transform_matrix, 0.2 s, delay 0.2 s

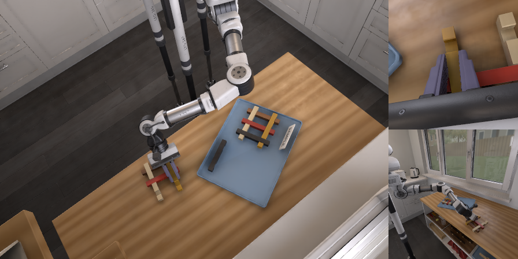R 611 -561 21, 69 -15 -71, -21 -98 0, 17. Base. Camera 1024 -606 1092, -43 19 -88, 60 79 -13
matrix: 0.692 -0.212 0.690 0.611 -0.153 -0.977 -0.147 -0.561 0.706 -0.004 -0.708 0.021; gripper: 0.017
base: 0.000 0.000 0.000

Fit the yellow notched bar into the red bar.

matrix: 0.691 -0.213 0.690 0.610 -0.153 -0.977 -0.148 -0.561 0.706 -0.003 -0.708 0.019; gripper: 0.038
